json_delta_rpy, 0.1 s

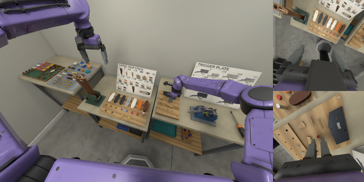R 580 -233 907, 0 0 -100, 89 -46 0, 18. L 545 263 1257, 0 0 -100, 0 -100 0, 94. Base. Camera 127 7 1529, 64 6 -77, 9 -100 0

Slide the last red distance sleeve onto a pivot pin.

{"right": {"position": {"x": 0.0, "y": 0.2, "z": -3.1}}}
